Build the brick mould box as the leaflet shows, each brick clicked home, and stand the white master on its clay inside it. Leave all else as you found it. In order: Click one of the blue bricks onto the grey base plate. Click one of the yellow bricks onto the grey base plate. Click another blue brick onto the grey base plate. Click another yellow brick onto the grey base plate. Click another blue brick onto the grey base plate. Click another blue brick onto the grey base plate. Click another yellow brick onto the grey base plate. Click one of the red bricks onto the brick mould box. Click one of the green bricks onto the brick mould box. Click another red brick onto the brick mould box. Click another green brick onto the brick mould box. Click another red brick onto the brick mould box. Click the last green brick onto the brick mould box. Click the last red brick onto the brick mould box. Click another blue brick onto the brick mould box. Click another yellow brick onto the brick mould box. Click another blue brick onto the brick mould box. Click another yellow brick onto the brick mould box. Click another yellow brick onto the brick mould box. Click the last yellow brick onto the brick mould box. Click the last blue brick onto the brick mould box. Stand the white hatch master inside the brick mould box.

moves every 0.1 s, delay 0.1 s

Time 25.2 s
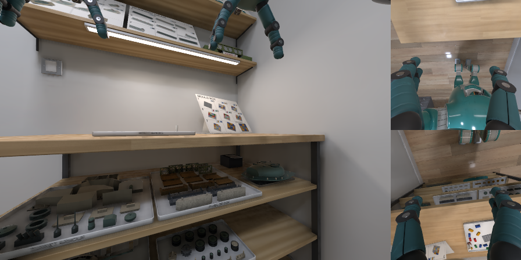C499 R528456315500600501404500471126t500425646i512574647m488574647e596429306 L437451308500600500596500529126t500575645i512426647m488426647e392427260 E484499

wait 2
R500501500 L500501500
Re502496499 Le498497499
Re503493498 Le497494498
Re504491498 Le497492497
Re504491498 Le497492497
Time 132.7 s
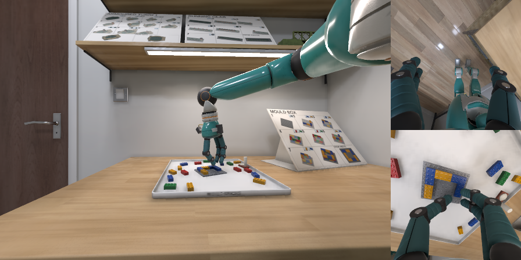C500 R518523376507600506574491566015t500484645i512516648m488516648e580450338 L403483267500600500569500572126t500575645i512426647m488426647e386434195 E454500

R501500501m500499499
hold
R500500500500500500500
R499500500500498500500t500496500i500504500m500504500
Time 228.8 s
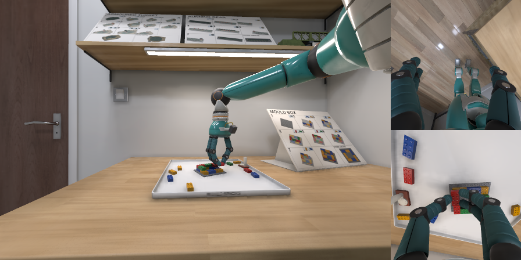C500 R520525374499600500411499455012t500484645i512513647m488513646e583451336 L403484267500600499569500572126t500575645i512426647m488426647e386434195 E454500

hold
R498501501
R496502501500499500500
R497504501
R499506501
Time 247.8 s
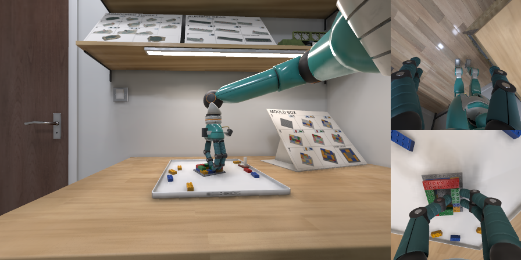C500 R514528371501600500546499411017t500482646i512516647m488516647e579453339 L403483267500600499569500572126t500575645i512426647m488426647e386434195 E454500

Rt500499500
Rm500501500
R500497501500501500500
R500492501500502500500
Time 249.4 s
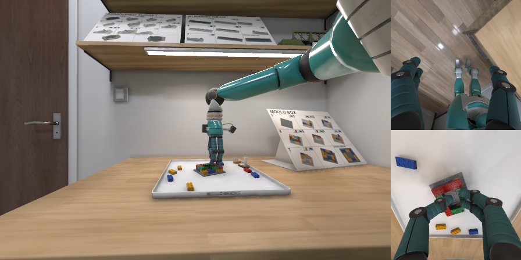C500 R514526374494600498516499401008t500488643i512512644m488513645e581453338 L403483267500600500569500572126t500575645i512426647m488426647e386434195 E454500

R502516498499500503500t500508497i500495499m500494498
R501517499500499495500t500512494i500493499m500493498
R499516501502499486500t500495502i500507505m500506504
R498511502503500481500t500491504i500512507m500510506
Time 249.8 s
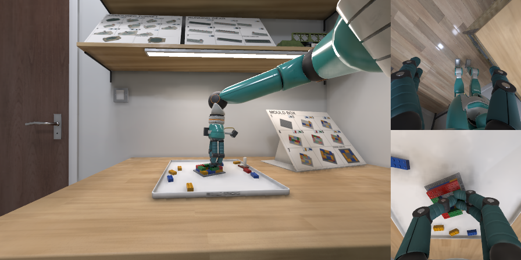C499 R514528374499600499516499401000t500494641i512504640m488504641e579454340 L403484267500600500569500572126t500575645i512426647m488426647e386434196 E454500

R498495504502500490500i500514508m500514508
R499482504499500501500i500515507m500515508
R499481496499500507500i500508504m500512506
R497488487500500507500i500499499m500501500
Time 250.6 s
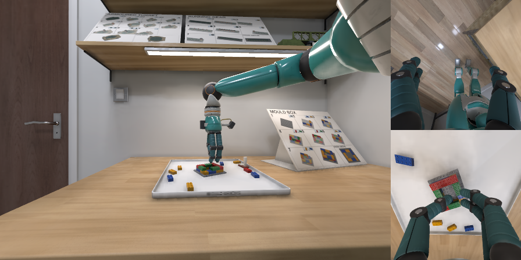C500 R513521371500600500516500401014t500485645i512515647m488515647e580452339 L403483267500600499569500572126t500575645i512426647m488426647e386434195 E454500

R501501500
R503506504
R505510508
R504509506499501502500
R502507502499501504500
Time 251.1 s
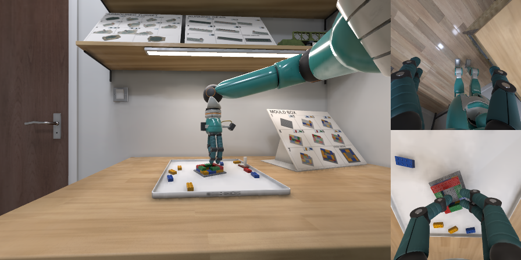C500 R514524373500600499516499401013t500485645i512515647m488515647e580453339 L403483267500600499569500572126t500575645i512426647m488426647e386434195 E454500

R502512498499500507500
R503518496499499509500
R503517497500500503500i500500501
R501517499500500495500
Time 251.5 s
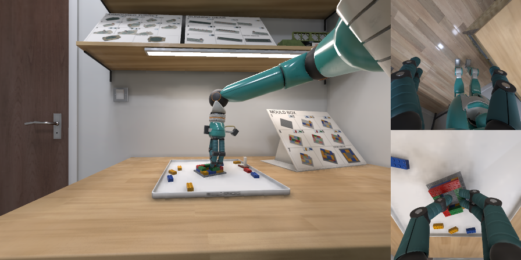C500 R515526372490599498516500401010t500485645i512511643m488512645e583452336 L403483267500600500569500572126t500575645i512426647m488426647e386434195 E454500

R500516501501500486500i500505505
R499513503503500481500i500506506m500506503e473511518
R499498505502500489500i500508506m500507504
R500484507500500501500i500509506m500508505
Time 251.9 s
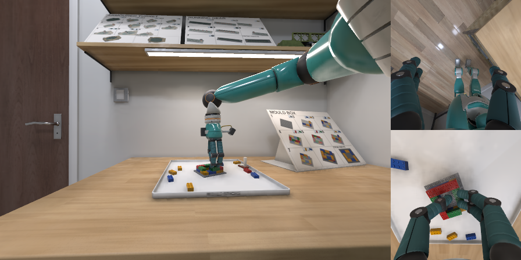C499 R514526372509600500515499401009t500485645i512511645m488511644e576454342 L403484267500600500569500572126t500575645i512426647m488426647e386434196 E454500

R499482498499500507500
R497488488500500507500i500500499m500500499
R497496489500500504500i500497498m500498499
hold
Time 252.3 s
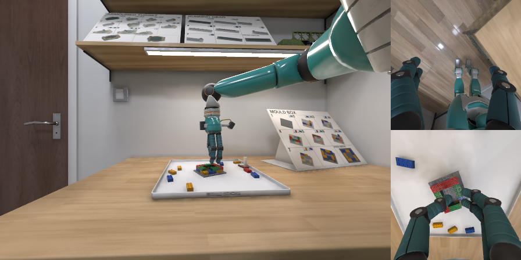C500 R513521370501600499515499401015t500485645i512517648m488516647e580452338 L403484267500600500569500572126t500575645i512426647m488426647e386434195 E454500

Ri500498499
hold
Rt500496500i500503499m500503499
R501500500500502500500
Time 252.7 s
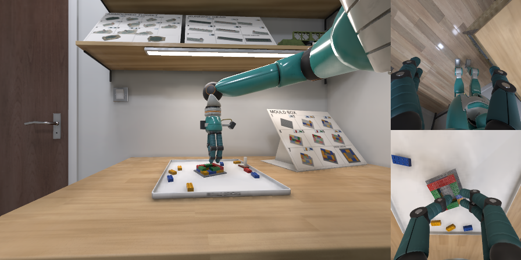C500 R513521370500600499515499401013t500485645i512515647m488515647e580452338 L403484267500600500569500572126t500575645i512426647m488426647e386434195 E454500

R504501501500505500500i500503500
R510502502499513500500t500498500m500502500
R516502503497522500500
R521503505496530501500
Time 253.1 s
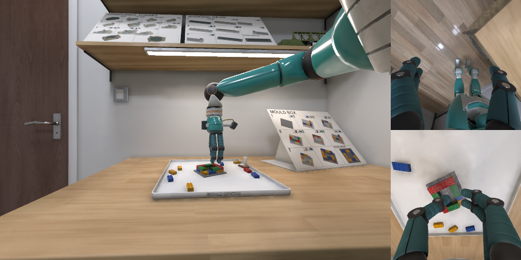C500 R516522370500600498501498400020t500481645i512518646m488518646e582451337 L403484267500600499569500572126t500575645i512426647m488426647e386434195 E454500

R524504505496535501500
R526505505496536501500
R526505505497536501500
R526504505497536502500
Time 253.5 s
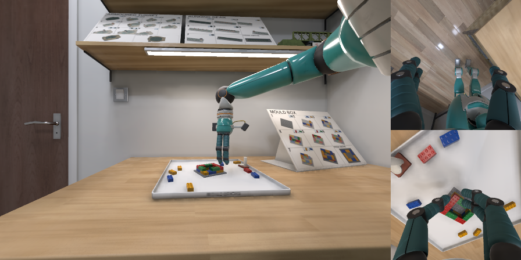C500 R527523372496600493451492413021t500480645i512518647m488518646e588448331 L403484267500600500569500572126t500575645i512426647m488426647e386434195 E454500

R526504505497536503500
R527504504498536503500
R526504504498536503500e515494483
R523503504498532503500
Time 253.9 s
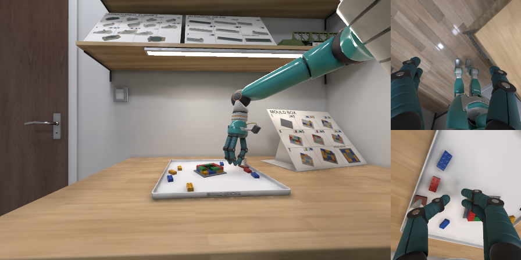C500 R538525374488599494413486452021t500480645i512518647m488518646e594445324 L403484267500600500569500572126t500575645i512426647m488426647e386434195 E454500

R518502504499526503500
R513503502500517502500
R506502500500508501500
R502500500
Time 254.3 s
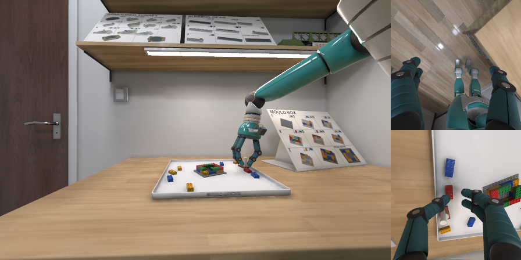C500 R545526376482598497403482483021t500480645i512518647m488518646e597443320 L403484267500600500569500572126t500575645i512426647m488426647e386434195 E454500

hold
hold
R495501499
R491503499
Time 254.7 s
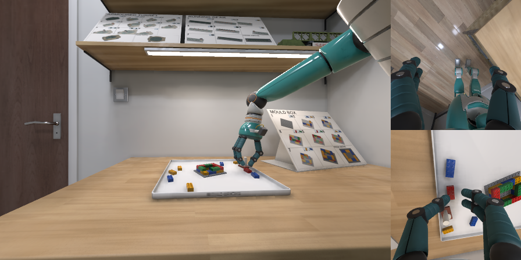C500 R544526375482598498403482484021t500480645i512518647m488518646e597443321 L403484267500600499569500572126t500575645i512426647m488426647e386434195 E454500

R492504499
R495504499
R498504500
R500505500
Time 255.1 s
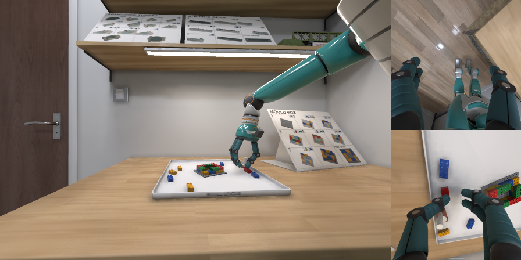C500 R542528375482598497403482484021t500480645i512518647m488518646e596444322 L403484267500600499569500572126t500575645i512426647m488426647e386434195 E454500

hold
hold
R496502500
R493501501
R491501502
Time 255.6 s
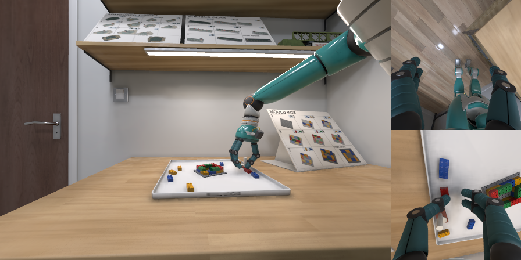C500 R541529375482598498403482484021t500481645i512518647m488518646e596444323 L403484267500600500570500572126t500575645i512426647m488426647e386434195 E454500

R492501502
R495498501
R498495501500501500500
R501496500500502499500
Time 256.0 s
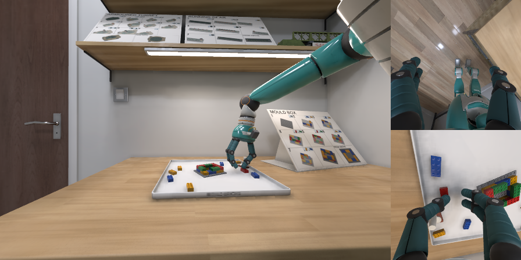C500 R538528376482598497403482484021t500480645i512518647m488518646e595445324 L403484267500600499569500572126t500575645i512426647m488426647e386434195 E454500

R503498500500504498500
R506500499501509495500
R509501499501514492500
R510501499500517491500
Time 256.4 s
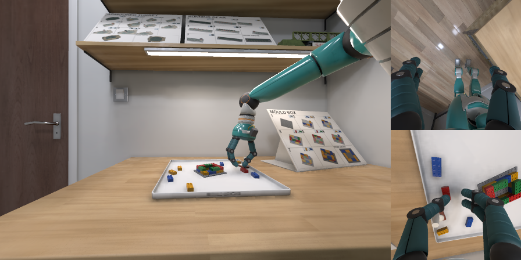C500 R540528376488599500401488494021t500480645i512518647m488518646e595444323 L403484267500600499569500572126t500575645i512426647m488426647e386434195 E454500

R509501499499516492500
R507502499499511494500
R503501500500506496500
R501500500
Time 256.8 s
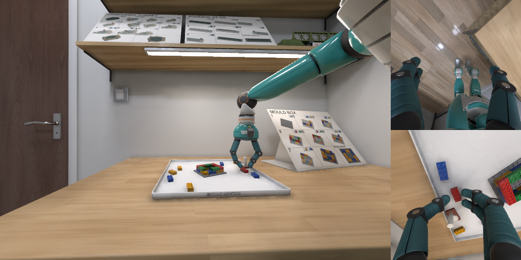C500 R544528376498600500401498514021t500480645i512518647m488518646e594444324 L403484267500600499569500572126t500575645i512426647m488426647e386434195 E454500

hold
hold
hold
Rm500511500
hold
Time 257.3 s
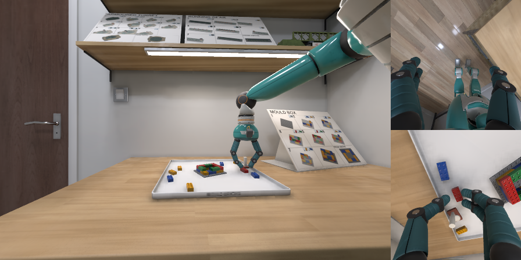C500 R544528376499600501401499515022t500480645i512518647m488520646e594444324 L403484267500600499569500572126t500575645i512426647m488426647e386434195 E454500

hold
hold
hold
hold
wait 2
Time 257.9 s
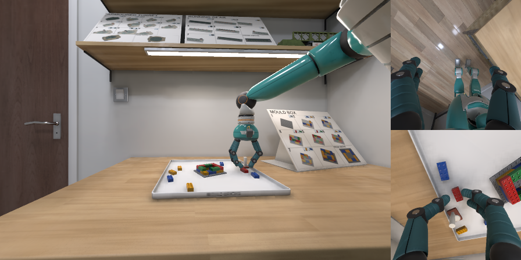C500 R544528376499600501401499515027t500480645i512518647m488529646e594444324 L403484267500600499569500572126t500575645i512426647m488426647e386434195 E454500

hold
R500501499
R499502499
R499502499
R499503499500499500500
R500506499
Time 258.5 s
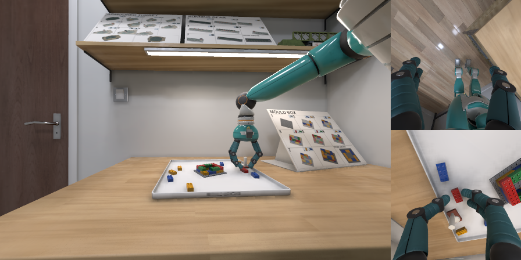C500 R544529375499600501401499515027t500480645i512518647m488529646e594444324 L403484267500600499569500572126t500575645i512426647m488426647e386434195 E454500

R500509500
R500509500
R500507500
R500504500
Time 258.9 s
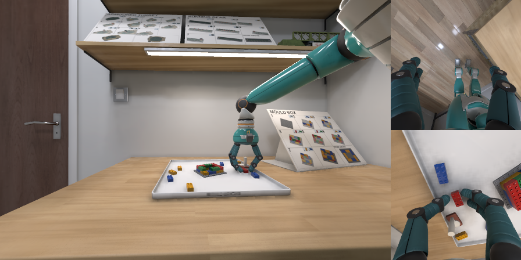C500 R544532375499600501401499514026t500480645i512518647m488529646e593445325 L403484267500600500569500572126t500575645i512426647m488426647e386434195 E454500

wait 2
R500501500t500503500i500496500m500496500
R500500500t500504500i500495500
R500499500m500496500
Rt500504500i500495500m500496500
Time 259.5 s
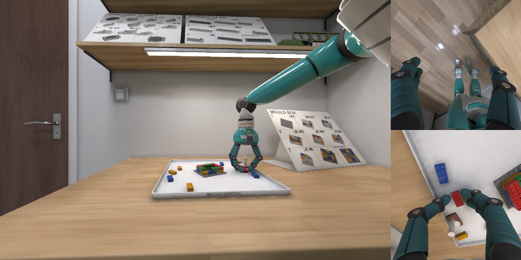C500 R544532375499600501401499514021t500483645i512515647m488526646e593445325 L403484267500600499569500572126t500575645i512426647m488426647e386434195 E454500

Rt500504500i500495500m500496500
Rt500504500i500495500m500496500
Rt500499500i500500499m500496500
Rm500496500
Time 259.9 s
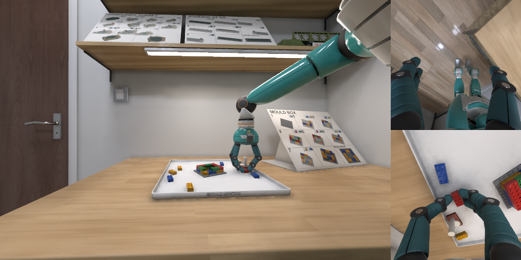C500 R544532375499600501401499514015t500485646i512513647m488523646e593444325 L403484267500600499569500572126t500575645i512426647m488426647e386434195 E454500

Rt500504499i500496499m500499500
Rt500508497i500494498m500498499
Rt500509497i500493498m500497499
Rt500507498i500492498
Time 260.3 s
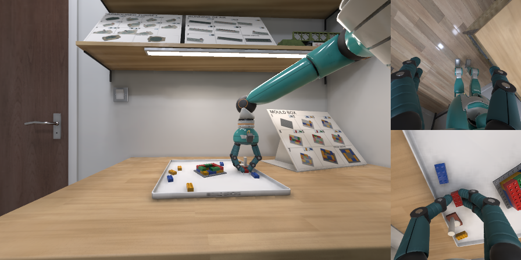C500 R544532375499600501401499514014t500486645i512513647m488521646e593444325 L403484267500600499569500572126t500575645i512426647m488426647e386434195 E454500

hold
R500498500i500492497
R500495500
R498489500500498500500
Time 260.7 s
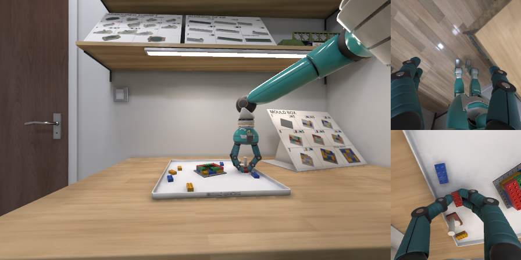C500 R544531375499600501401499514013t500486646i512512647m488520646e594444325 L403484267500600499569500572126t500575645i512426647m488426647e386434195 E454500

R496484499500495500500
R492486498500487500500
R486491497500478500500
R480496495499470500500
